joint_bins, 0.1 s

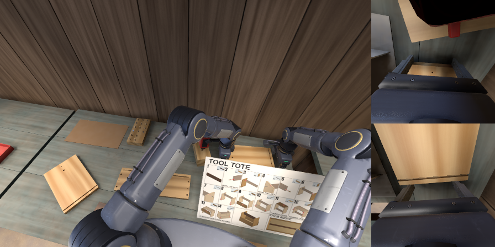R joints 20 64 4 69 -36 45 -89, 568 -342 35, 0 -3 -100, 100 9 -1, 100. L joints -26 84 -3 58 -22 50 137, 543 -69 32, -1 3 -100, 100 9 -1, 100. Torso joints 589. Base. Head 12 49. Camera 51 14 840, 64 14 -76, 21 -98 0

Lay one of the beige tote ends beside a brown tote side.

127 122 129 130 129 132 128 230 127 123 128 130 129 131 128 232 128 128 128 128 128 128
